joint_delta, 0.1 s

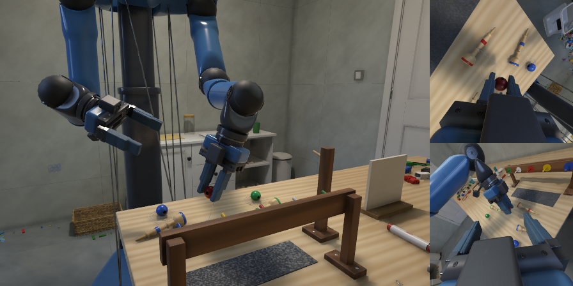R joints 11 -6 113 59 -80 -43, 497 -106 216, 48 77 -42, 70 -63 -34, 94. L joints -14 35 56 19 -95 -46, 580 12 91, -16 -30 -94, -85 -44 29, 28. Torso joints 711. Base. Camera 1091 -230 320, -88 44 -20, 45 89 0

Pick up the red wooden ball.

L517492520551490562472 B500500500
